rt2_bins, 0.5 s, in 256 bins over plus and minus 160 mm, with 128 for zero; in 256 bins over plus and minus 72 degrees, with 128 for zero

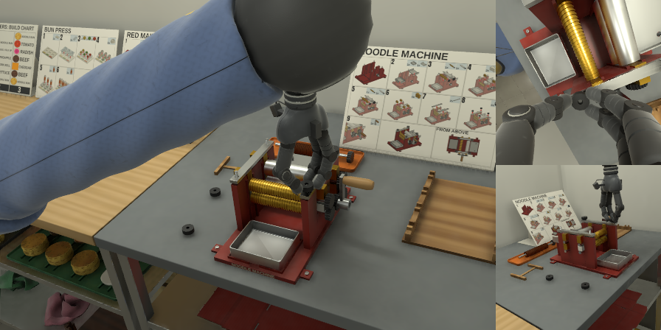R 339 -787 185, 0 0 -100, 50 -87 0, 20, tips 0 -21 176, 15 20 178, -15 22 178. Base. Camera -506 -666 760, 85 -1 -52, -7 -99 -11

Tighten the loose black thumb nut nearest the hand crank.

0 127 127 130 128 128 200 200 128 122 128 128 133 128 128 133 128 128 128 128
